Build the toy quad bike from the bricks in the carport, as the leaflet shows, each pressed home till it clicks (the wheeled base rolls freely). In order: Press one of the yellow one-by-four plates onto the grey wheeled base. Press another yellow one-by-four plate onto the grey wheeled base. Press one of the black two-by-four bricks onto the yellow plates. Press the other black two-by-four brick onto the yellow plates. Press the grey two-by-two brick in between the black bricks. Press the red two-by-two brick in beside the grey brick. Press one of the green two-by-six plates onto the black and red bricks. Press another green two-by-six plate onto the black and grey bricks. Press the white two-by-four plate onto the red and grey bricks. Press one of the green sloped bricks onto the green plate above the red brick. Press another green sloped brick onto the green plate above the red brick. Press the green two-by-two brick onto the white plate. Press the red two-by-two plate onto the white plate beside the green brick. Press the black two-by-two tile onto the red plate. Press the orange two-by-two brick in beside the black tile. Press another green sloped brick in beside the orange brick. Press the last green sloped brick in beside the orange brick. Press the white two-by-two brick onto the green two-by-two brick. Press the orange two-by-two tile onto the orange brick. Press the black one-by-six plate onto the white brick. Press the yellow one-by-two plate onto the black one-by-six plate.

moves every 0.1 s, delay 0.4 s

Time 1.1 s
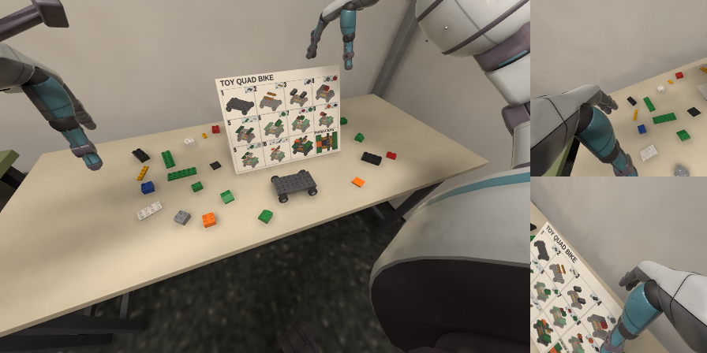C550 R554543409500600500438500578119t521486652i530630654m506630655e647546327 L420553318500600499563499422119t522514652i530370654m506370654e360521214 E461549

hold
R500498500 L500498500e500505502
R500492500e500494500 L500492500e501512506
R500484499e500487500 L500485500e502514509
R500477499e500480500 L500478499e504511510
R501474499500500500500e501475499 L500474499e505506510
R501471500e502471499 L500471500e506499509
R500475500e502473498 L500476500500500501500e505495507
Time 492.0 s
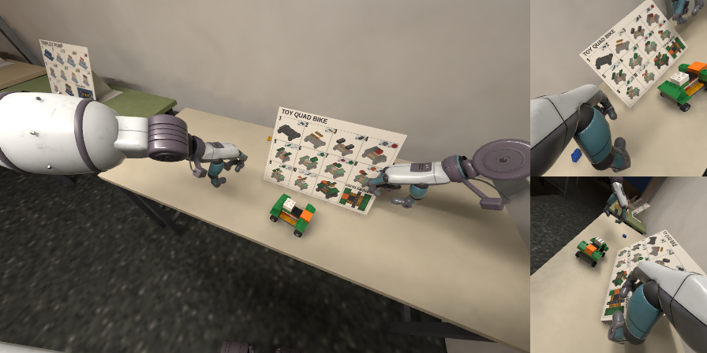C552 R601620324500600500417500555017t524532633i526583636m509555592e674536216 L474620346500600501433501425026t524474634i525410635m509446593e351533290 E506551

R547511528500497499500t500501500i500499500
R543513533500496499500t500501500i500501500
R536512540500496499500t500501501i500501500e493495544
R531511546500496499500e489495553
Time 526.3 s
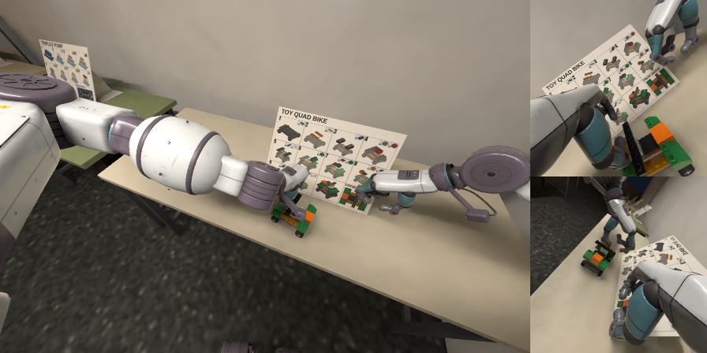C552 R587620318500600500417500556011t524536633i526580635m508555593e674536217 L528626332510599513443517420022t524472635i525412635m509446593e397548328 E506551

hold
Lt500503500
Re500505499 L499502500e500502499
hold
Re499507498
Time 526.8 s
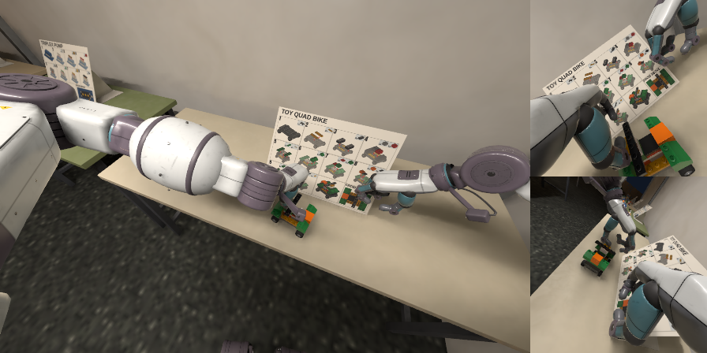C552 R587620318500600500417500556011t524536633i526580635m508555593e674536217 L528626332510599514443517420023t524472634i525412635m509446593e397548328 E506551

hold
Re500506497
Lt500502501
Re499507498 Lt500501500
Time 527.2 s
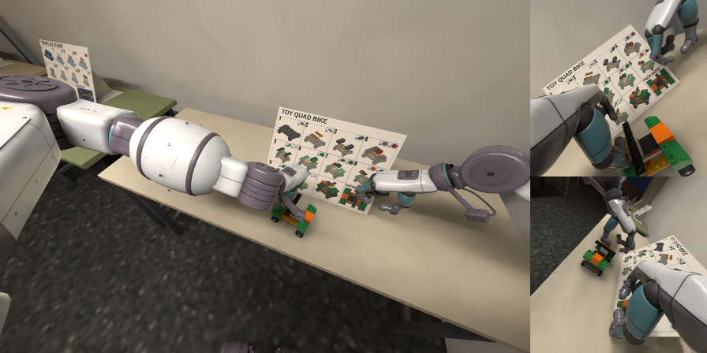C552 R587620318500600500417500556011t524536633i526580635m508555593e674538217 L528626332510599514443517420023t524473634i525412635m509446593e397548328 E506551

hold
Re499508498
hold
R500501500
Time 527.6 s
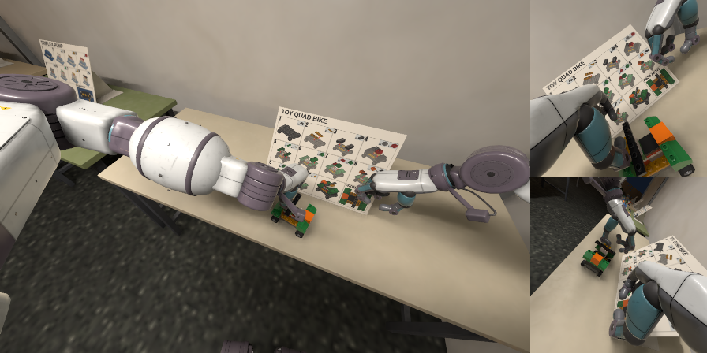C552 R587620318500600500417500556011t524536633i526580635m508555593e674540216 L528626332510599514443517420023t524473633i525412635m509446593e397548328 E506551

Re499506499
Lt499501501
Re499508499
hold
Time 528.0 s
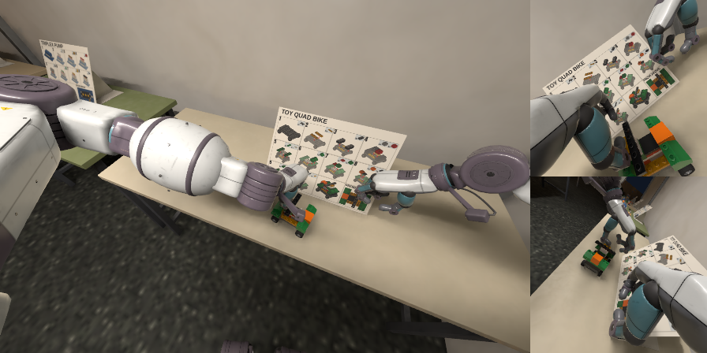C552 R587620318500600500417500556011t524536633i526580635m508555593e674542215 L527626332510599514443517420023t524472633i525412635m509446593e397548328 E506551

Re499507499
Lt500501501
Re499507499
hold
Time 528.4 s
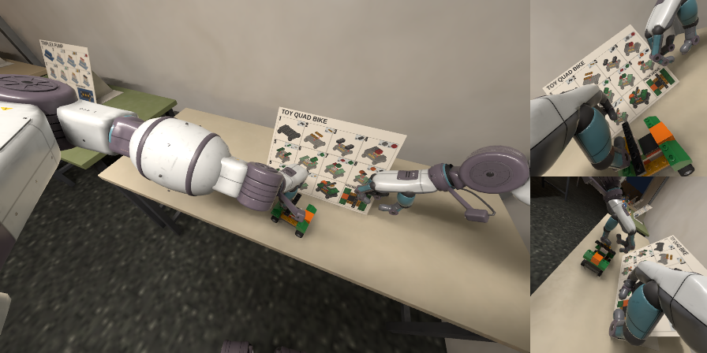C552 R587620318500600500417500556011t524536633i526580635m508555593e674544215 L527626332510599514443517420023t524472633i525412635m509446593e397548328 E506551

Re499508499 Lt501500501
hold
Lt501500500
Re499506499
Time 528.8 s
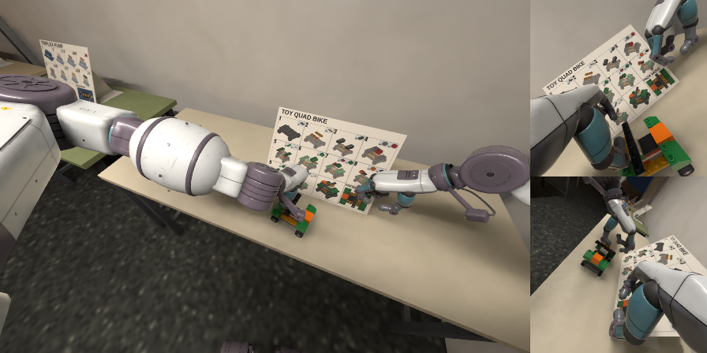C552 R587620318500600500417500556011t524536633i526580635m508555593e674547214 L527626332510599514443517420023t523472633i525412635m509446593e397548328 E506551

hold
Re499510498
hold
Re499510498
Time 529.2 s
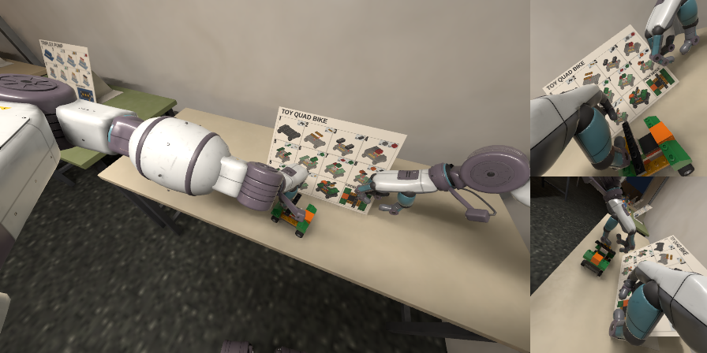C552 R587620318500600500417500556011t524536633i526580635m508555593e673548214 L527626332510599514443517420022t524472634i525412635m509446593e396548328 E506551

hold
Re498511499
Lt500501501
Re498512498
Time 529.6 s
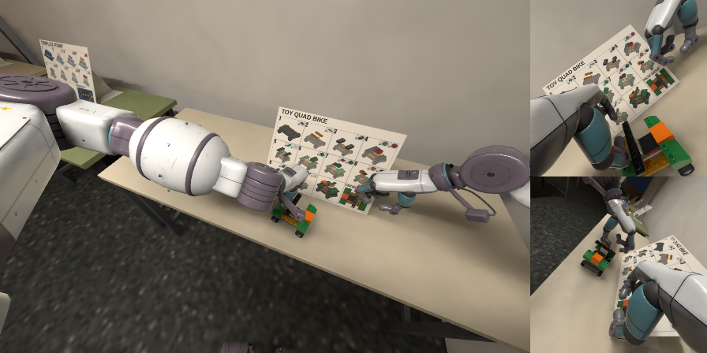C552 R587620318500600500417500556011t524536633i526580635m508555593e673552213 L527626332510599514443517420022t524472633i525412635m509446593e396548328 E506551

Re498513498
Re498514497
Re497514499
Re497516498 Lt499501501
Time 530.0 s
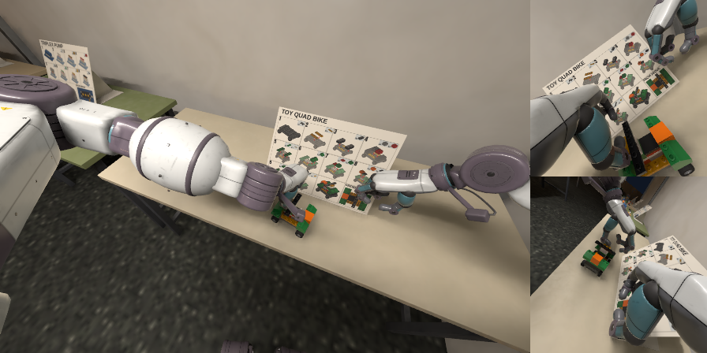C552 R587620318500600500417500556011t524536633i526580635m508555593e673555212 L527626332510599514443517420022t524472633i525412635m509446593e397548328 E506551

Re496519498 Lt499501500
Re495520498
Re494522498
R499501500e493525498
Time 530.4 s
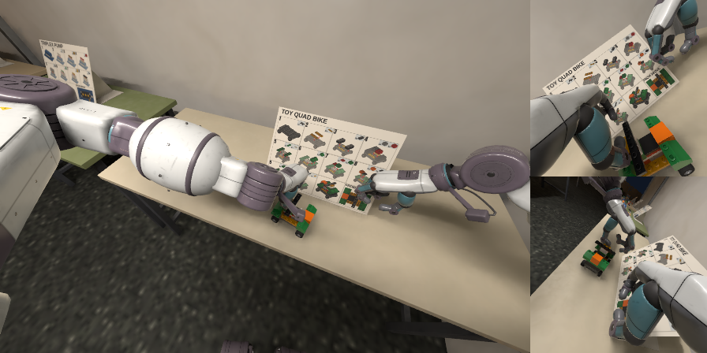C552 R587620318500600500417500556011t524536633i526580635m508555593e672560211 L527626332510599514443517420022t524472633i525412635m509446593e396548328 E506551

Re492528499
Re490531499
R500500500e491525499 Lt501500501
Re495513500
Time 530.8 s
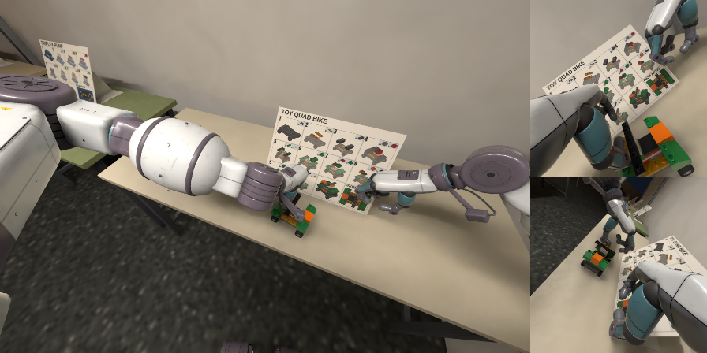C552 R587620318500600500417500556011t524536633i526580635m508555593e670568210 L527626332510599514443517420023t524472633i525412635m509446593e396548328 E506551

hold
hold
hold
Lt500501501
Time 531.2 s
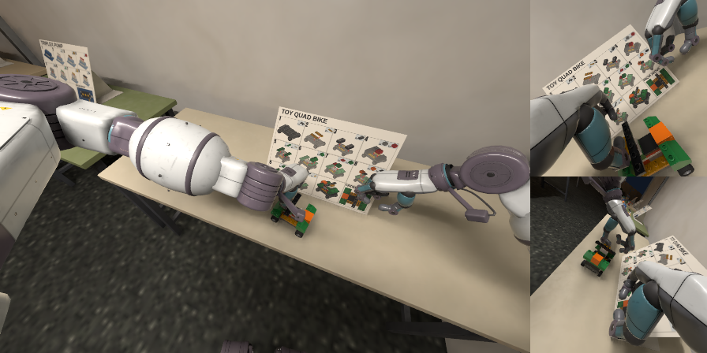C552 R587620318500600501417499556011t524536633i526580635m508555593e667579209 L527626332510599514443517420023t524472633i525412635m509446593e396548328 E506551

R501499499t500497500i500503500 Lt500502501i500498500
R506490494t500494500i499507500 L500498500t500505501i499497500
R511480489499500500500t500490502i499509500 L501495500500500500500
R512477487t500492500i499508500 L501489500t500505501
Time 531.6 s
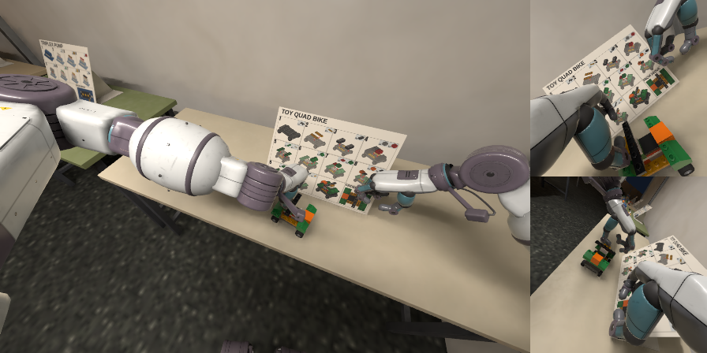C552 R587620318500600500417500556011t524536633i526580635m508555593e666580209 L527626332510599514443517420022t524472633i525412635m509446593e397548328 E506551

R509482489 L498485501t500500499
R505490494 L487482504499501501500e484482493
L475483509498503502500t500498499e470477485
L462486514498504502500e458473476
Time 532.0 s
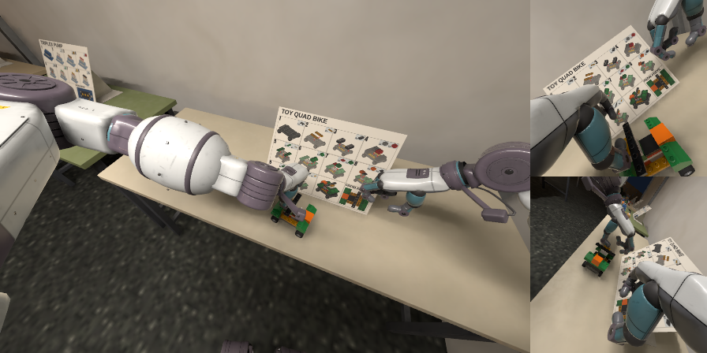C552 R590614315500600500417500556023t524528634i525588635m508555593e668574207 L528625332510599514443517420028t524476634i525409636m509446593e396548327 E506551

L453490516497504503500
L449492517497505503500
L449493518496505503500e452481461
L449494519496505503500e457479461
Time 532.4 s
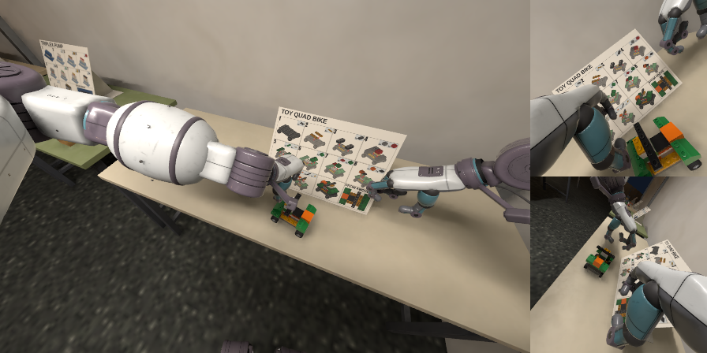C552 R592611313500600500417500556027t524525633i525591635m508555593e670567203 L521618334509599512441515421027t524475633i525409636m509446593e390541325 E506551

L449493519496505503500e464479462
L450493518496505503500e467484463
L451493517497505503500e471488465
Re500500500 L457494515497504503500e477491470
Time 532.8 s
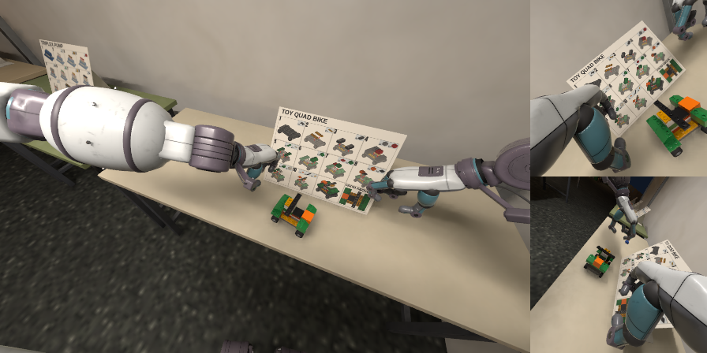C552 R592611313500600500417500556027t524525633i525591635m508555593e671567204 L501615341506600508435509425027t524475633i525409636m509446593e371533311 E506551

L465495513497503502500e484493477
L475498509497502502500e491496486
L485497506
L493499503
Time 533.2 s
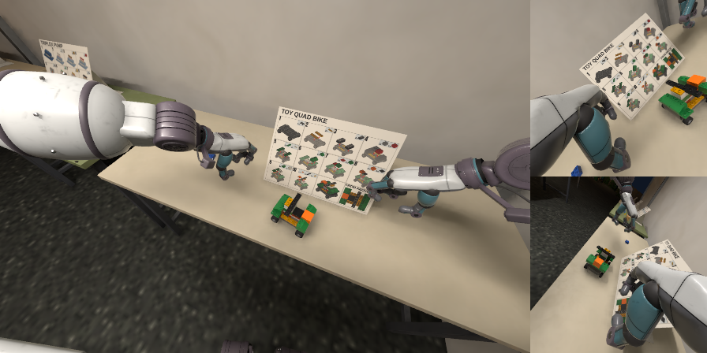C552 R592611313500600500417500556027t524525633i525591635m508555593e670567204 L480612348502600503429504429027t524475633i525409636m509446593e356527295 E506551

hold
hold
hold
hold
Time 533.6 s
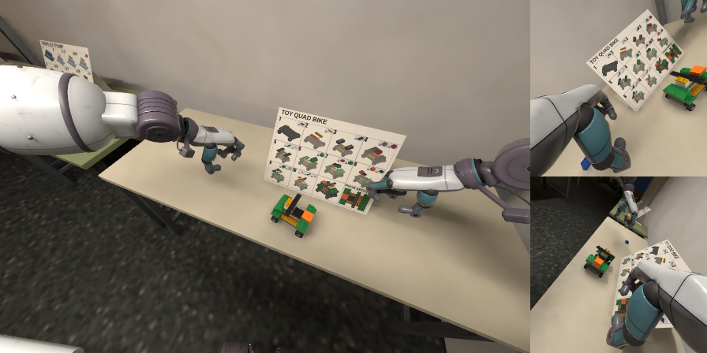C552 R592612313500600500417500556027t524525633i525591635m508555593e670567204 L471611352501600500428501431027t524475633i525409636m509446593e351525288 E506551

hold
hold
hold
hold
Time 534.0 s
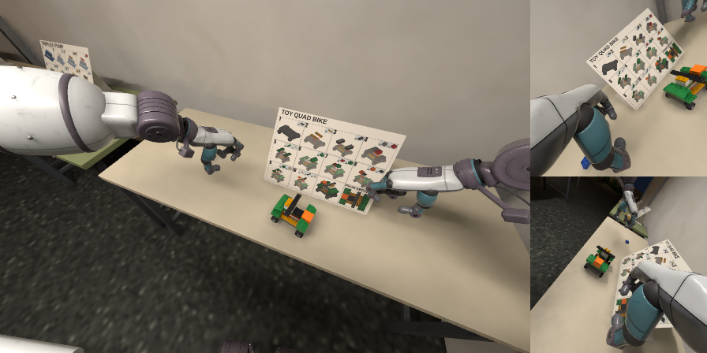C552 R592612313500600499417500556027t524525633i525591635m508555593e670567204 L471612352500600500428500431027t524475633i525409636m509446593e351525288 E506551

hold
hold
hold
hold
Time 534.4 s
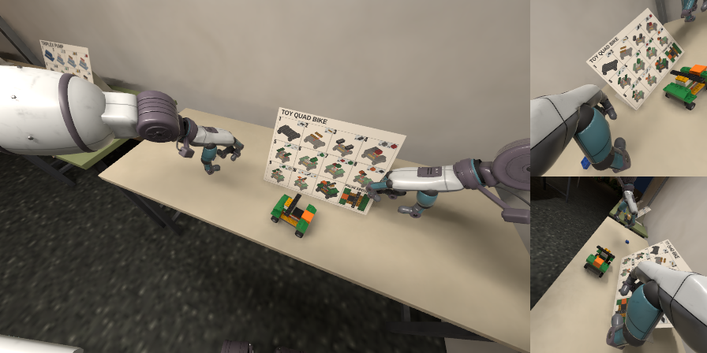C552 R592612313500600499417500556027t524525633i525591635m508555593e670567204 L471612352500600500428500431027t524475633i525409636m509446593e351525288 E506551

done
